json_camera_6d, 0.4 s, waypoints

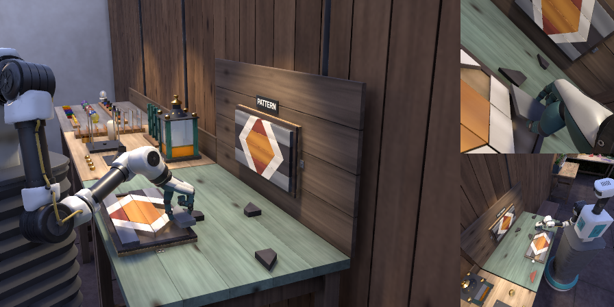R -151 183 1410, 3 96 29, 85 -18 50, 29, tips 15 16 124, 15 74 125, 7 45 63, -10 42 56, -22 41 51. Base. Camera 622, -1 -96 -27
{"arm": {"position": [-0.151, 0.183, 1.410], "rotation": [-0.531, -0.230, 0.816, 0.847, -0.176, 0.502], "gripper": 0.029, "thumb": [0.015, 0.016, 0.124], "index": [0.015, 0.074, 0.125], "middle": [0.007, 0.045, 0.063], "ring": [-0.010, 0.042, 0.056], "little": [-0.022, 0.041, 0.051]}, "base": [0.000, 0.000, 0.000]}

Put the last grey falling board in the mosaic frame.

{"arm": {"position": [-0.162, 0.188, 1.405], "rotation": [-0.401, -0.242, 0.884, 0.916, -0.134, 0.379], "gripper": 0.014, "thumb": [0.016, 0.038, 0.120], "index": [0.018, 0.052, 0.120], "middle": [0.007, 0.045, 0.063], "ring": [-0.010, 0.042, 0.056], "little": [-0.021, 0.041, 0.052]}, "base": [0.000, 0.000, 0.000]}
